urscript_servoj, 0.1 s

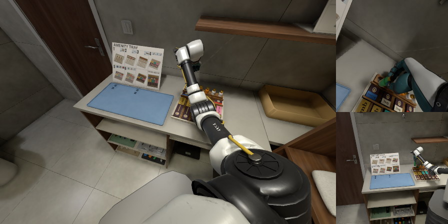R joints 54 29 70 0 -92 33, 584 -534 174, 1 2 -100, 63 -78 -1, 12, tips 15 34 125, 21 61 125, 4 60 123, -10 40 66, -22 39 59. Torso joints 332. Base. Head -32 47. Camera 83 -46 579, 55 -36 -76, -52 -85 2
servoj([0.9353, 0.5127, 1.2194, -0.0048, -1.6111, 0.5778])
rq_move(224)
set_thumb([0.015, 0.034, 0.125])
set_index([0.021, 0.061, 0.125])
set_middle([0.004, 0.060, 0.123])
set_ring([-0.010, 0.040, 0.066])
set_little([-0.022, 0.039, 0.059])
set_torso([0.332])
set_base([0.000, 0.000, 0.0000])
set_head([-0.5515, 0.8155])

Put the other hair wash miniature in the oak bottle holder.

servoj([0.9867, 0.5523, 1.0733, 0.0996, -1.5257, 0.5770])
rq_move(255)
set_thumb([0.015, 0.041, 0.123])
set_index([0.021, 0.058, 0.124])
set_middle([0.004, 0.057, 0.122])
set_ring([-0.010, 0.040, 0.065])
set_little([-0.021, 0.039, 0.059])
set_base([0.000, 0.000, -0.0001])
